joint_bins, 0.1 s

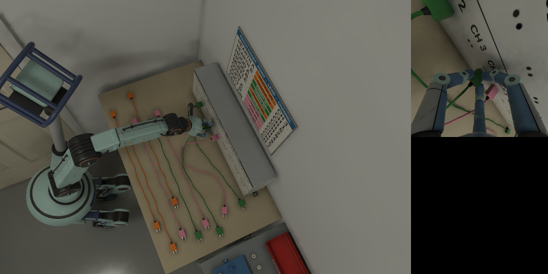R joints -22 9 87 -7 27 60, 637 235 80, 65 27 -71, 67 -64 37, 21, tips 0 -20 146, 11 7 143, -19 11 147. Torso joints 5. Base. Camera 496 -347 1478, 9 35 -93, 100 -4 8

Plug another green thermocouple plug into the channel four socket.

128 128 128 128 128 128 10 128 128 128 128 128 128 128 128 128 128 128 128 128
